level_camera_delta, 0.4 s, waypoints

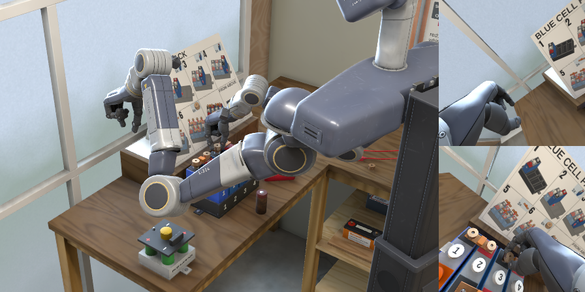R 4 937 1538, 0 100 0, -80 0 60, 0, tips 5 36 124, 26 56 126, 7 45 68, -10 42 60, -22 41 55. L -223 761 1343, 0 100 0, 78 0 -62, 14, tips 15 -26 125, 15 -67 125, 6 -44 74, -10 -40 66, -22 -39 59. Base. Camera 1085, 1 52 85, 100 -1 0

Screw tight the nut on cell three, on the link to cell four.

R500500500t513509497i494492496m500500500r500500501l500500500 L500500500t500500500i500500500m500500500r500500500l500500499 B500500500
